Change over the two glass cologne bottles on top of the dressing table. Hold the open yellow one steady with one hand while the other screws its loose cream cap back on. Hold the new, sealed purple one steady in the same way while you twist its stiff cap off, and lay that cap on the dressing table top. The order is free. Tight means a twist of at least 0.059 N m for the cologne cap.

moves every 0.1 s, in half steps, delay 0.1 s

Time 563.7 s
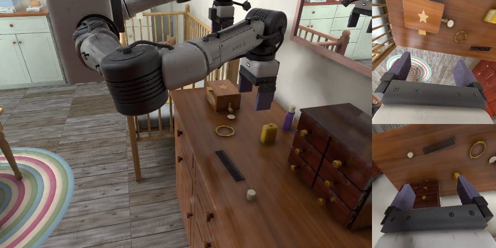C532 R544575406500600500477500597094e478541359 L531559501500600500523500403094e497525574

hold
B500500497
B500499489
B500497478
B500495467
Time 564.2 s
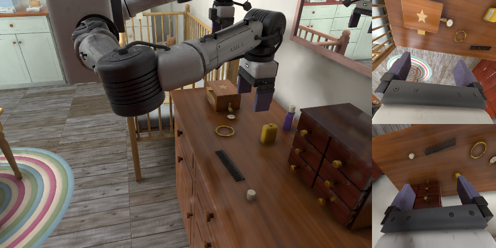C532 R542575404500600500479500598094e476541358 L531559499500600500521500402094e498525573

B500493456
B501492446
B501491438
B501490431
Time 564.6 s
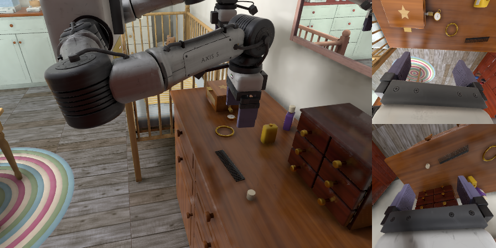C532 R529575384500600500492500600094e460541349 L531559480500600500507500400094e507525560

B502489425
B503489420
B503488418
B504488417
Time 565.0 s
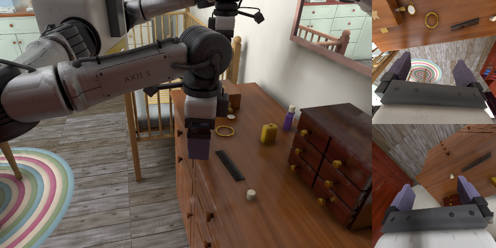C532 R499575353500600500517500598094e420541336 L525559445500600500482500402094e522525526

B505489418
B505489420
B506490424
B506491429
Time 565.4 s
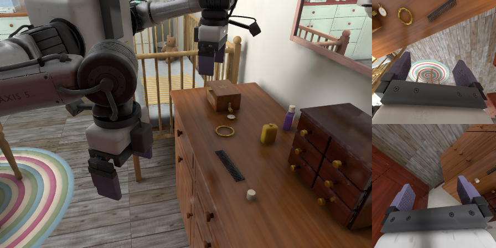C532 R467575332500600500539500592094e386541333 L513559416500600500460500408094e529525495

B505493436
B505494444
B505495453
B504496463
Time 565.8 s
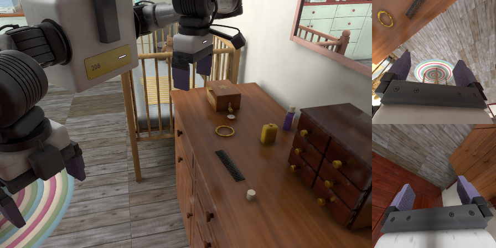C532 R444575323500600500553500585094e367541336 L502559398500600500447500415094e530525477

B502497474
B501499485
hold
hold
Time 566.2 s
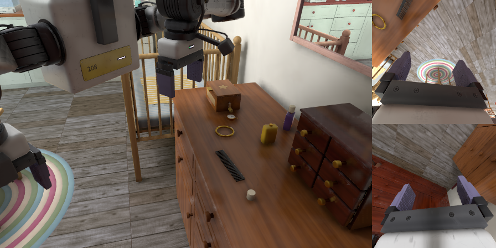C532 R433575320500600500559500581094e355541339 L497559391500600500441500419094e530525465

hold
hold
hold
hold
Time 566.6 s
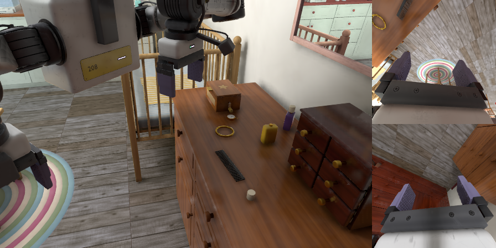C532 R434575320500600500559500581094e355541339 L497559392500600500441500419094e530525465

R513504514506506500460 L504506499500496500460
R529510531513512497500 L511514497500492500460
R551518555524522494500 L522526494500486500460
R567524574531530492500 L529534491500482500500
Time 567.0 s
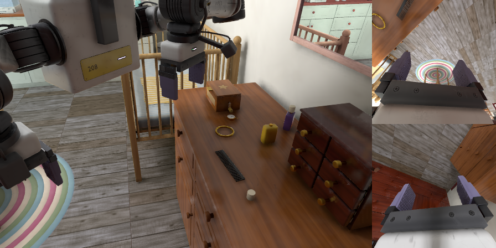C532 R437576324501600506563495577093e357541338 L499561391500600500444500417091e530526466

R579526584535534493500 L532540490500480500460
R580526586538534492500 L532542490500478500500
R582526587539534492500e549498488 L532542490500478500500
R582526587539534492500 L534542491500478500500
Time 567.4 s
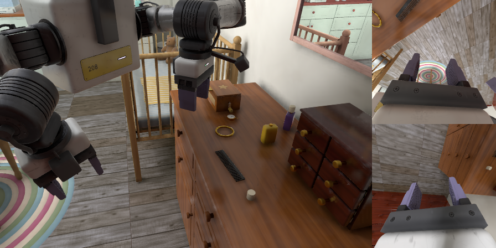C532 R453582341511595530579474556057e366542335 L505569389500600500457500410055e532530466

R583524585538534492500 L534540489500478500500
R583526585538536490500 L532540488500478500500
R581524584538536490500 L532540490500478500500
R581522582538536492500 L532540490499478498500
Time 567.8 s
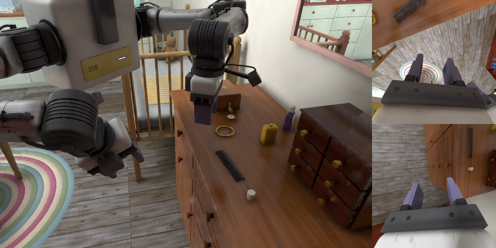C532 R472588361528581551587456521054e378545333 L513579386499600500474500403046e533536465

R583524583538534492500e551522495 L532542490498480499500e502516499
R583524583538534492500e557520497 L532540490500480500500
R584522581538536490500 L534540491500478500500
R584524581538536490500 L532540490500478500500
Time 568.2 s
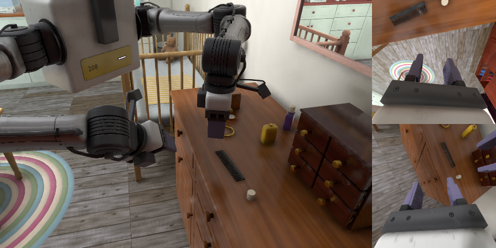C532 R490593378546564562586451487054e390549332 L520588384500600500489500401046e533540465

R582522580538536492500 L532540490500478500500
R584522581538536492500 L532540490500478500500
R584522579538536492500 L532542490499478498500
R582522578536536489500 L532540490499480498500
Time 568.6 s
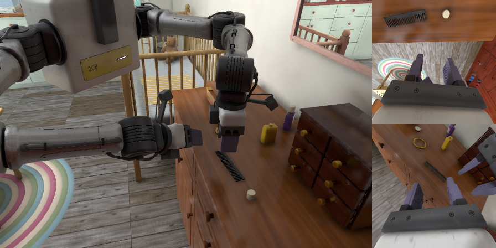C532 R505597392562547563578454457054e400555333 L525595382499600500503500400046e532544464

R583522576536536489500 L532540490500480500500
R581522574536536491500e609506534 L534540489500478500500
R583522574538536492500e609518542 L534540491500478500500
R581524574538536492500e606542554 L532540490500478500500
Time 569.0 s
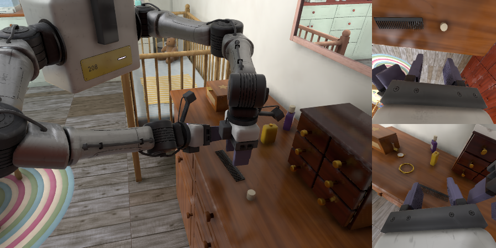C532 R522601408579527554561465429054e420559338 L532603380500600500519500402046e531550462

R581524576538536492500 L532540490498478499500
R581526574536536491500 L532542490498478499500
R581526574536536491500 L529542491500480500500
R578530571536534491500e572590592 L527544491500480500500
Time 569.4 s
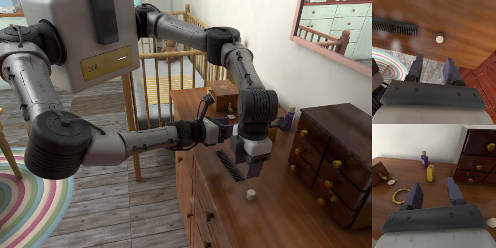C532 R541607426593507535536487408054e444575355 L540613378499600500536500407046e527556458

R573538566529528493500 L525544492501480498500
R564546555518518496500 L521540493501484498500
R546548537507510498500 L514532495498490499500
R528542520e515532543 L507526496
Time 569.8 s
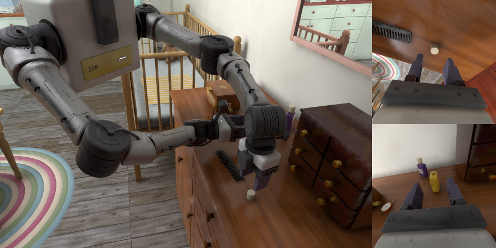C532 R553615437597501523523500403054e453587369 L544621377500600501546501411046e523561455

R514528508e510516525 L502516499
R508516502500500500500e505506512
Re501504504 L501502498
hold
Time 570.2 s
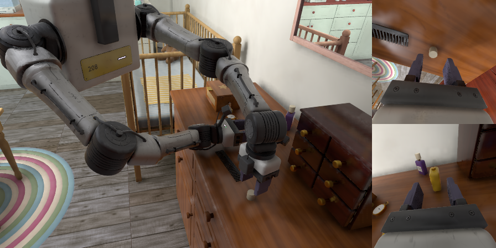C532 R556620438598500522522500402054e455592375 L544623376500600500546500411046e522563454

hold
hold
R515502504 L501510502
R533502509500502500500 L501522504
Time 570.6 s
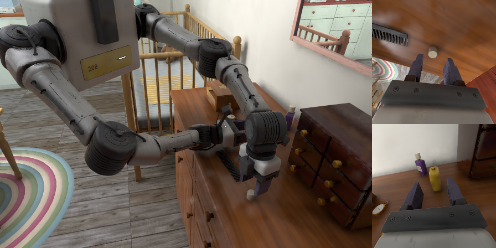C532 R556620438598500522522500402054e455592375 L544624376500600499546500411046e522563454

R554504515 L501532504
R562506515500502500500 L501536504
R555504513e532496548 L499532502
R539502509 L500524500
